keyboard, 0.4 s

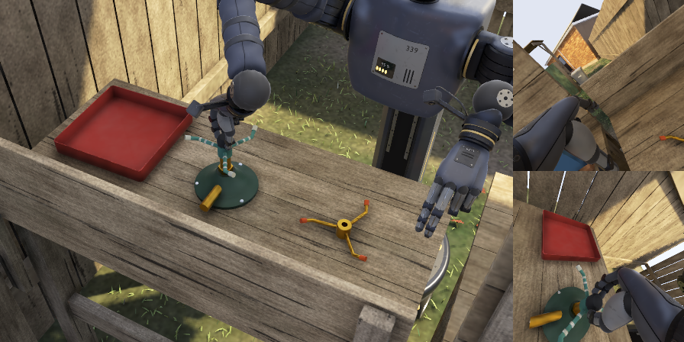R -65 830 926, 0 100 0, -40 0 91, 27, tips 15 23 124, 24 66 126, 6 65 126, -10 40 66, -22 39 60. L 317 777 668, -19 95 -24, 48 31 82, 96, tips 15 12 123, 23 -106 124, 6 -106 125, -10 -40 66, -21 -39 60. Camera 980, 0 71 70, 100 -1 0

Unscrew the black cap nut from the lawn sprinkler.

R> q15 x19 thumb 4 37 -16 index -3 -19 -7 middle -1 -17 -8 ring 0 0 -5 little 1 0 -4
